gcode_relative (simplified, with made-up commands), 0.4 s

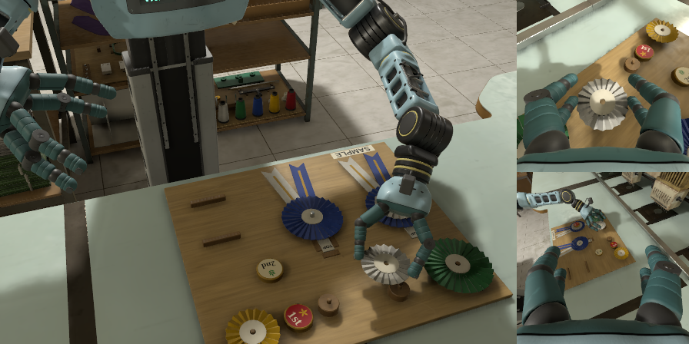R 521 -211 1150, 30 80 -52, 91 -40 -8, 112, tips 19 -66 131, 19 66 131, -19 66 131, -19 -66 131. L 650 181 889, 56 -54 -63, -70 -71 -1, 68, tips 19 42 131, 19 -42 131, -19 -46 131, -19 45 131. Base. Camera 1043 -186 1510, -70 27 -66, 35 94 0

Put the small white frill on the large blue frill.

T1 G91 G1 X-0.3 Y0.1 Z0.2
T2 G91 G1 X-88.9 Y-27.9 Z1.1 A0.0 B0.0 C0.0 S68.2
T2 M100 (middle) 0.0 3.3 -1.0
T2 M100 (ring) 0.0 -2.0 -1.0
